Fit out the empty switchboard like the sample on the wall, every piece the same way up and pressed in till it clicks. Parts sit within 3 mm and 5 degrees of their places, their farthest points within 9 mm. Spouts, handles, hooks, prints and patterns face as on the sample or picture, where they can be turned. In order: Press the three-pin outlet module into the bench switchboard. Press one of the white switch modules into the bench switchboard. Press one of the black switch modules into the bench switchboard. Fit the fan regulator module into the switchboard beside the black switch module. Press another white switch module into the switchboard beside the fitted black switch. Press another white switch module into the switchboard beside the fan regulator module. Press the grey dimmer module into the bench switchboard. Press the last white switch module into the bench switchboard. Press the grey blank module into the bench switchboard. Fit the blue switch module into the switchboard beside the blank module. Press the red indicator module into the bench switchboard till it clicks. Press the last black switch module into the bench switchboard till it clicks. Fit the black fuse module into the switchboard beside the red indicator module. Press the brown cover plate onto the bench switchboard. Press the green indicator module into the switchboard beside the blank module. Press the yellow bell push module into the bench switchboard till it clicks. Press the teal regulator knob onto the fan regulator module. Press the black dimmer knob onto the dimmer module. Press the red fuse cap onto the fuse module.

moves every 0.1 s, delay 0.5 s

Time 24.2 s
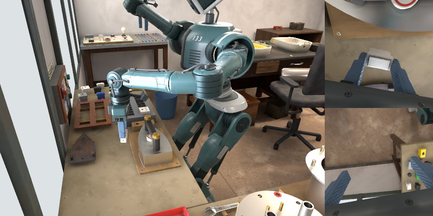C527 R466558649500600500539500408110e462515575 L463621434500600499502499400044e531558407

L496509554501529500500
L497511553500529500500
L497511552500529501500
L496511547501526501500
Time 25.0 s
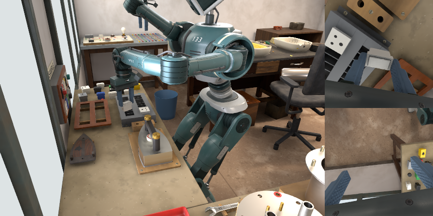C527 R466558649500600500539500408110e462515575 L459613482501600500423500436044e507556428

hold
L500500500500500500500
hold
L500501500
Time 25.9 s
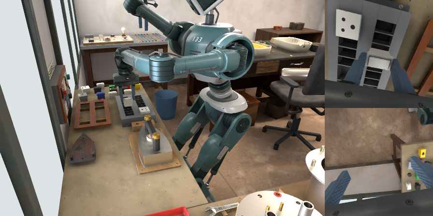C527 R466558649500600500539500408110e462515575 L458618503500600500404500472044e499559441

L500511500
L500513500
L500516500
L500517500
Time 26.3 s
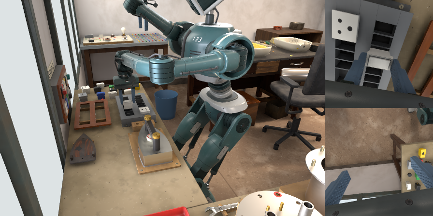C527 R466558649500600500539500408110e462515575 L457622502500600500404500472044e499561441

L500517500
L500519500
L500517500
L500516500
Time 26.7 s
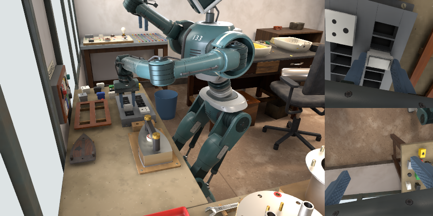C527 R466558649500600500539500408110e462515575 L457627502500600500404500472044e499563441

hold
hold
L500508500
L500501500500500500511
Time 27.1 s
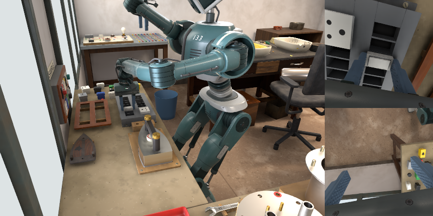C527 R467558649500600500539500408110e462515575 L457629502500600499404500472044e499565442

L500500500
L500499500
hold
hold
L500500500
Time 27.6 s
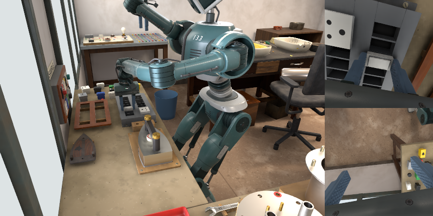C527 R467558649500600500539500408110e462515575 L457629502500600499404500472044e499565442

hold
hold
L501497498
L502493495500500500520
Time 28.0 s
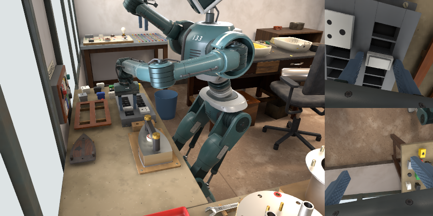C527 R466558649500600500539500408110e462515575 L457629502500600500404500472055e499565441

L506484488
L509476480e510483479
L513470472
L516466466
L518465463
L518466463
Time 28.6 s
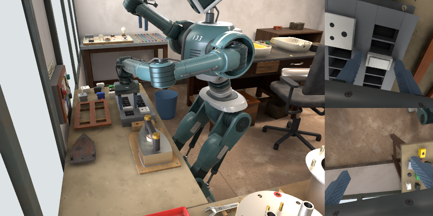C527 R466558649500600500539500408110e462515575 L458627501500600500404500473063e500564440

L517466463
L517467463
L518469462e531484476
L518472462
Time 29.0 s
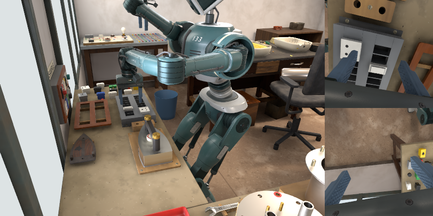C527 R466558649500600500539500408110e462515575 L464613488499600500404499472075e507557429

L517482463
L517491463
L518498462
L518501462
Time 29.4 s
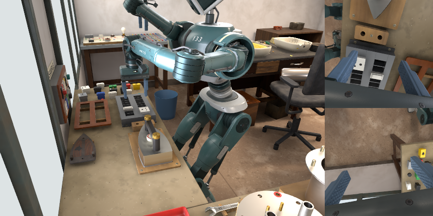C527 R466558649500600500539500408110e462515575 L472598472499600500404499473075e519551416

L518502463
L517502463
L517502463e534504490
L517502465e531502493
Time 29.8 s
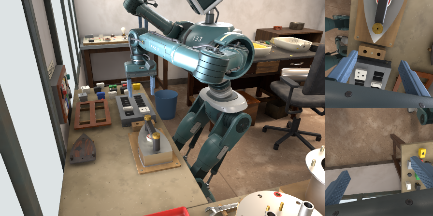C527 R466558649500600500539500408110e462515575 L480592455499600500404499472075e534548407

L514501470e527501495
L511501476
L506501485
L503501493
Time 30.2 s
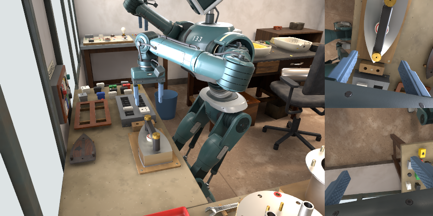C527 R466558649500600500539500408110e462515575 L487592441499600500404499473075e549551400

L501500498
hold
hold
R501500500
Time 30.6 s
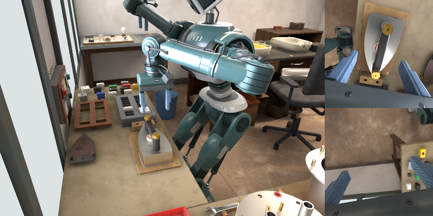C527 R466558649500600500539500408110e462515575 L494593428499600500404499473075e561552398

R504501502500500499500
R509502504500501497500e496506506
R516502507500502494500e493510510
R523503509500502491500e492513513 L500500500
R530502510499503489500e491515517
R536500510499504488500e490519522
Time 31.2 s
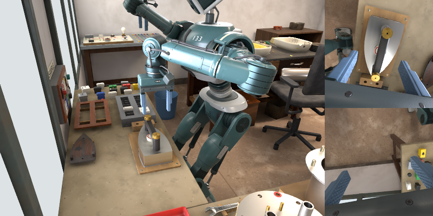C527 R467558649500600500539500408110e462515575 L495593426500600500404500472075e563552398

R542497510499505486500e489523525
R546494508498506484500e490527528
R550489504497507482500e492530532
R553483499497509480500e495532535
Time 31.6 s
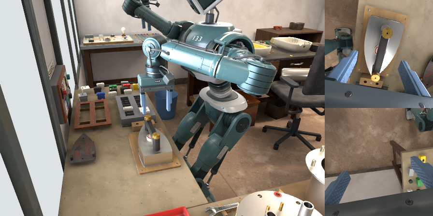C527 R472559651506600500537498407110e459519579 L495593426500600500404500472075e563552398

R552476494497511480500e499533538
R548470488497512480500e503535540
R544464481497514480500e508535542
R537460474497516481500e514533544
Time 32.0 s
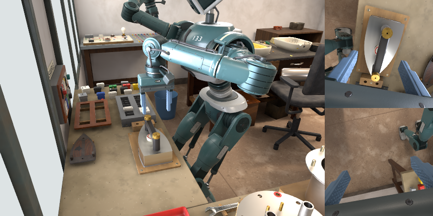C527 R491558656529596497528489405110e455528590 L495593426500600500404500472075e563552398

R529458469498517482500e519530543
R520457463499517483500e526527545
R512459459500517484500e531523544
R503463456501516486500e534517540
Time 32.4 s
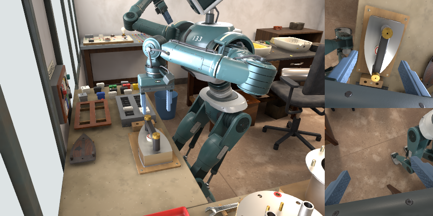C527 R513548654554583487508479402110e454542606 L495593426500600500404500472075e563552398

R496468454503515487500e539511538
R489474454504513489500e539504534
R484479454505512490500e541496530
R480486455505510491500e541490526
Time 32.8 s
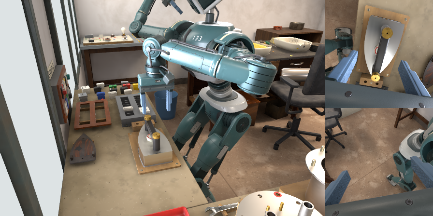C527 R527529641569566470478479405110e462555626 L495593426500600500404500472075e563552398

R477493457506509492500e539485521
R475499461506508492500e535480516
R474504465507507492500e533476511
R475509469507506493500e529473507
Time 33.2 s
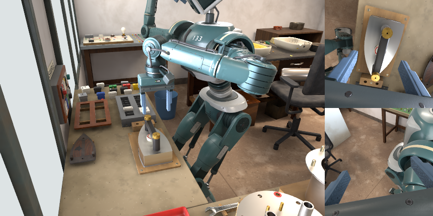C527 R526515621573553457454491412110e479560643 L495593426500600500404500472075e563552398

R477512473507504494500e524472503
R479514478506503495500e520473500
R482515482506503495500e517474498
R485515486506503496500e514475496
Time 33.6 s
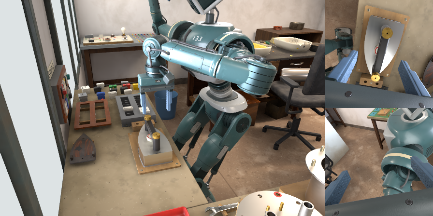C527 R516511603573548452442506418110e496553652 L495593426500600500404500472075e563552398

R488514490505502497500e512479496
R490513493504502497500e509481495
R493510495503501497500e507486496
R495507496502501498500e504489496
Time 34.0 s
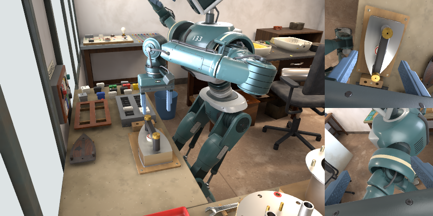C527 R506516590575546452439521424110e507541654 L495593426500600500404500472075e563552398

R497505497e503493497
R499502499501500500500
hold
hold
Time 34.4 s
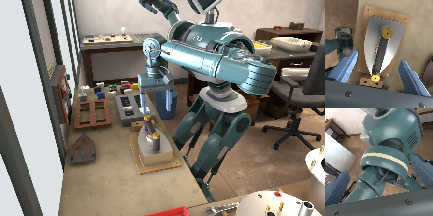C527 R501522586576545453438530427110e512531652 L495593426500600500404500472075e563552398

hold
R499501500
R497503501499501500500
R493506503499503501500
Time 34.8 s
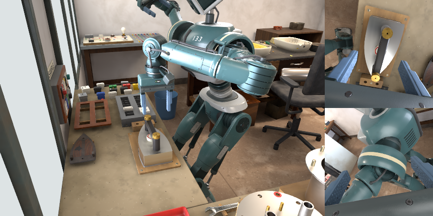C527 R499525584577544454438533429110e513528651 L495593426500600500404500472075e563552398

R489510505499504503500
R484514506499505504500
R479518506499507504500e495516505
R475522506499508504500e493521506
R472527507499508505500e490524505
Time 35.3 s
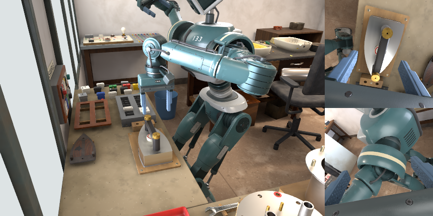C527 R499525584577545454438533429110e513529651 L495593426500600500404500472075e563552398

R468532506500508505500e488526504
R465535504501508506500e485526502
R462538501502507506500e482525500
R460541498504506507500e479524498
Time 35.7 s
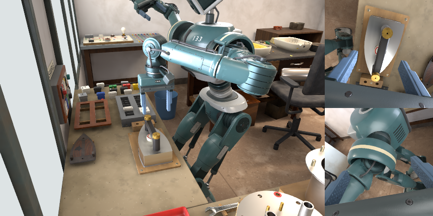C527 R492531587570547447431529434110e512534653 L495593426500600500404500472075e563552398

R459544495506506507500e475523496
R458545493508505508500e474519493
R458545491510503509500
R459543489512501510500e470513487
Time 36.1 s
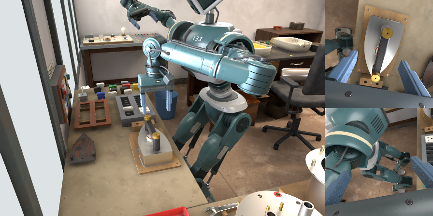C527 R478545589559552438421523443110e507545655 L495593426500600500404500472075e563552398

R459541489514501510500
R460537490516500511500
R461532492517499513500
R463525495517498514500e475499483
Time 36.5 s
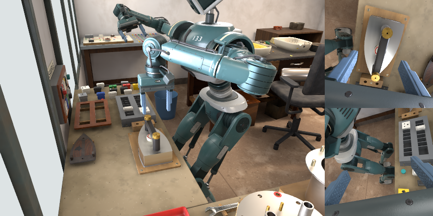C527 R460564587548562438415518451110e497555653 L495593426500600500404500472075e563552398

R465520498517498514500
R466514501516498514500
R469510502516498513500
R472505504514498512500
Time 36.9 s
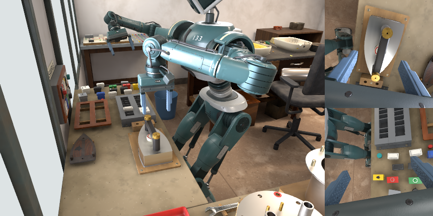C527 R442582582537580453412514455110e483562646 L495593426500600500404500472075e563552398

R476501505512498510500
R479499506511499509500
R484498505509499507500
R490498503506499505500
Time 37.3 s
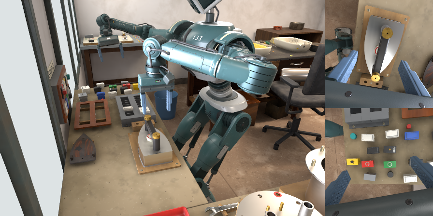C527 R427591580520595476411507454110e473562637 L495593426500600500404500472075e563552398

R495499502
hold
hold
hold
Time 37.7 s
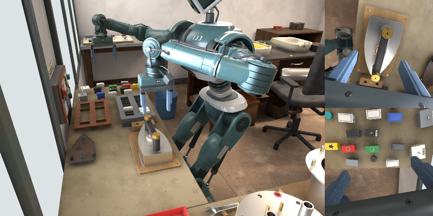C527 R417592581506600492412502453110e467562632 L495593426500600500404500472075e563552398

hold
R499510499500501500500
R496521497500503500460
R490532493500506500460
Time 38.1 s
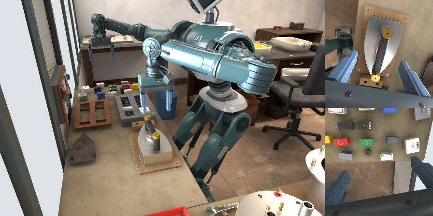C527 R413592583500600500412500452110e466561630 L495593426500600500404500472075e563552398

R485539489500509501460
R482544487500512501460
R482544487500512500463
R487540490500509500500
R492534494500505501500
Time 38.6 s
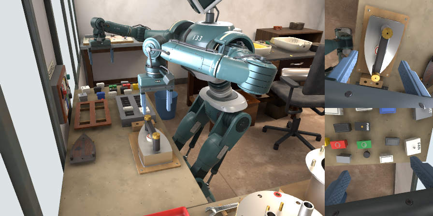C527 R412596582500600500411500454108e466563630 L495593426500600500404500472075e563552398

R496522498500502501500
R499511500
R500504500
hold
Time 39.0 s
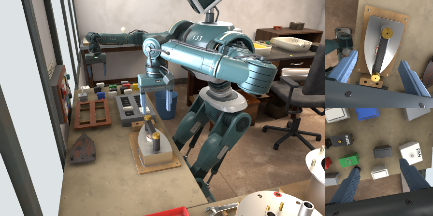C527 R404617576501600500404501471068e462569625 L495593426500600500404500472075e563552398

hold
R500503500500501500500
R500507500500502500500
R499511500500502500500
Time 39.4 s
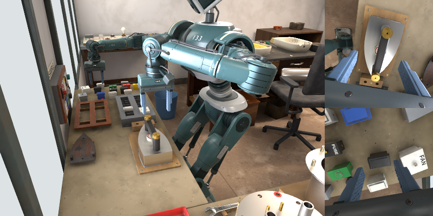C527 R403625575500600500404500474053e462572622 L495593426500600500404500472075e563552398

R499513500500502500500
R500512500
R500510501500501500500
R500507501
R500504500
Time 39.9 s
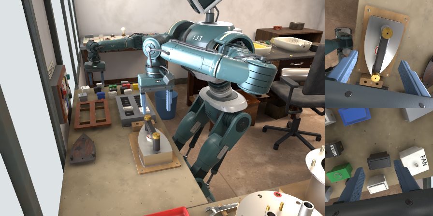C527 R403627575500600500403500475053e462573622 L495593426500600500404500472075e563552398

hold
hold
R500500500500500500482
hold
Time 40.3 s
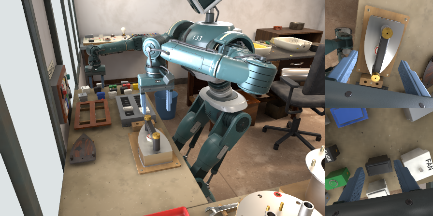C527 R403632575500600500403500477053e462575622 L495593426500600500404500472075e563552398

hold
hold
hold
hold
R502496499
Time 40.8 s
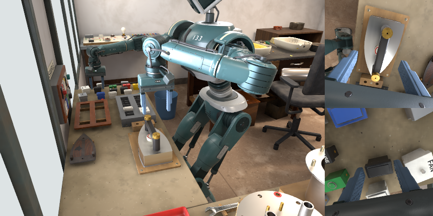C527 R403633575500600500403500477052e462575622 L495593426500600500404500472075e563552398

R507490497
R517479491
R527470486500499500500
R536469481
R541475479500499499500
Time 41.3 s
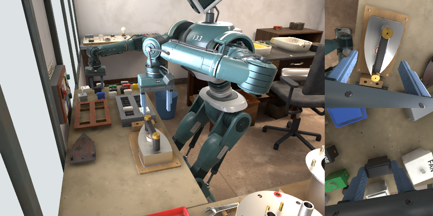C527 R403633575500600500403500477043e462575622 L495593426500600500404500472075e563552398

R542486478500499499500
R543495478499499499500
R543500478500498499500
R543501478
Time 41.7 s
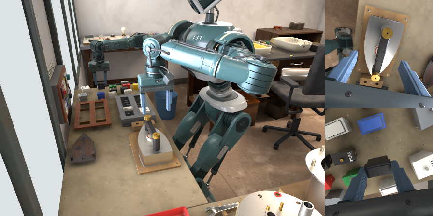C527 R412623571499600500403499476043e463573625 L495593426500600500404500472075e563552398

R543502477
R543502477499499499500
R543503478e494503490
R542503479500499500500
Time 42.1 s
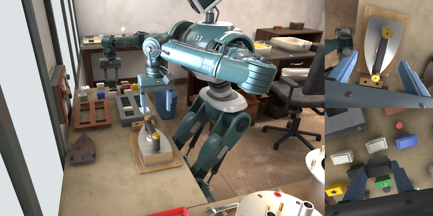C527 R430617562499600500403499475043e465571628 L495593426500600500404500472075e563552398

R537502480500498500500
R531502483
R519502490
R510501495
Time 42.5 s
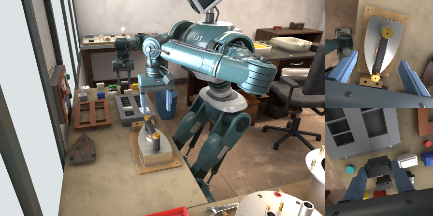C527 R447618553499600500404500473043e464573626 L495593426500600500404500472075e563552398

R504500498
hold
hold
R499504501
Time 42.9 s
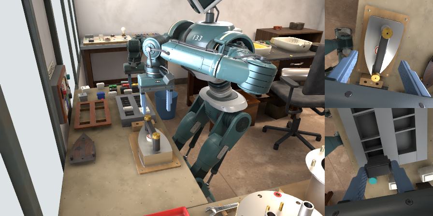C527 R464619545499600500404499471043e461576619 L495593426500600500404500472075e563552398

R498508501
R498510500
R499510500
R500511500
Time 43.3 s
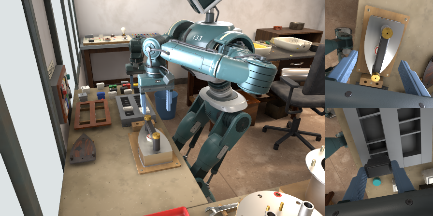C527 R466619544500600500404500471043e460576618 L495593426500600500404500472075e563552398

R500511500
R499512500
R500515500
R500517501
